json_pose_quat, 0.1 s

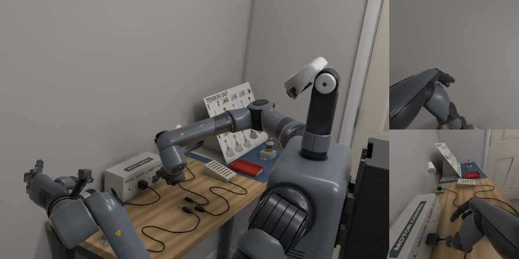R 577 -328 85, 67 -17 -72, -42 -89 -18, 19, tips 16 22 123, 26 71 125, 6 44 69, -13 40 62. L 561 270 357, 21 -97 -14, -98 -20 -7, 96, tips 17 13 122, 29 -106 124, 6 -107 125, -18 -107 121. Base. Camera -39 1118 866, 31 -88 -35, -93 -36 9
{"right": {"position": [0.577, -0.328, 0.085], "rotation": [0.004, -0.898, 0.234, -0.372], "gripper": 0.019, "thumb": [0.016, 0.022, 0.123], "index": [0.026, 0.071, 0.125], "middle": [0.006, 0.044, 0.069], "ring": [-0.013, 0.040, 0.062]}, "left": {"position": [0.561, 0.270, 0.357], "rotation": [0.394, 0.569, -0.495, 0.525], "gripper": 0.096, "thumb": [0.017, 0.013, 0.122], "index": [0.029, -0.106, 0.124], "middle": [0.006, -0.107, 0.125], "ring": [-0.018, -0.107, 0.121]}, "base": [0.000, 0.000, 0.000]}

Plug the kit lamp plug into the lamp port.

{"right": {"position": [0.533, -0.338, 0.078], "rotation": [-0.004, -0.908, 0.237, -0.346], "index": [0.026, 0.070, 0.125], "middle": [0.006, 0.044, 0.074], "ring": [-0.013, 0.040, 0.066]}, "left": {"position": [0.562, 0.270, 0.358]}}
